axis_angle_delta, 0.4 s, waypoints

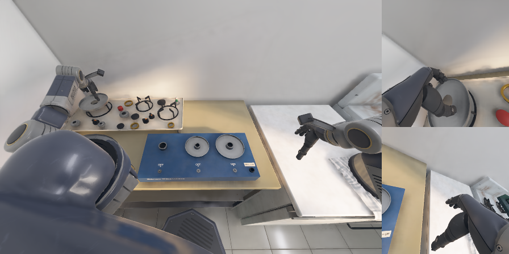R 514 -197 209, 0 0 -100, 100 0 0, 96, tips 15 -12 123, 21 106 124, 4 106 125, -13 107 122, -28 104 102. L 390 817 164, 8 14 -99, -48 -86 -16, 67, tips 15 -5 125, 24 -87 126, 7 -88 125, -10 -41 66, -21 -39 60. Base. Head 28 50. Camera 101 38 610, 57 30 -77, 47 -88 0

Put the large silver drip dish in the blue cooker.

right position: 0.0 0.0 0.0
left position: -1.0 6.2 -1.0; rotation: 0.16 -0.05 0.98 7.6; gripper: 6.7; thumb: 0.0 0.0 0.0; index: 0.0 0.0 0.0; middle: 0.0 0.0 0.0; ring: 0.0 0.0 0.0; little: 0.1 -0.1 -0.1
base: 0.0 0.0 0.0
head: -0.2 0.0
